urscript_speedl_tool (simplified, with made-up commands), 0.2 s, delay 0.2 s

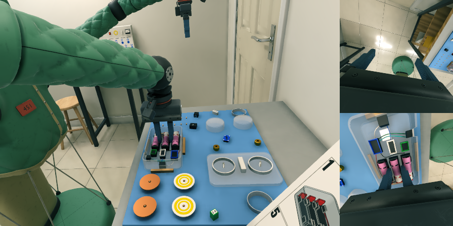R -55 371 523, -1 100 0, -100 -1 7, 25. L 64 144 1030, 0 100 0, -4 0 -100, 110. Base. Camera 402, -5 48 88, 99 11 0

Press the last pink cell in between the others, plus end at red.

right: speedl(in_tool([0.000, 0.001, -0.035, 0.00, 0.00, 0.00]), a=5)
right: rq_move(181)
left: speedl(in_tool([-0.002, -0.001, -0.001, 0.00, 0.00, 0.00]), a=5)
left: rq_move(0)
set_base([0.000, 0.000, 0.00])
